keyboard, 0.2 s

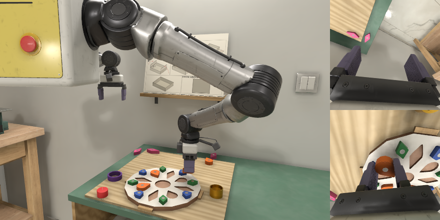R 97 366 797, 0 100 0, -8 0 -100, 36. L -243 125 1010, 0 100 0, -100 0 6, 94. Base. Camera 1290, 0 18 98, 100 -1 0

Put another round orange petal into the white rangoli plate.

R> a21 f10 s7 e2 x35
